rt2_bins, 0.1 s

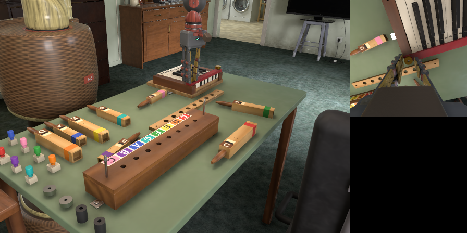R 587 138 86, 1 0 -100, 52 86 0, 33. Base. Camera 925 -950 468, -31 84 -44, 93 36 3

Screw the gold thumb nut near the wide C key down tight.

0 128 128 128 128 128 133 226 128 128 128
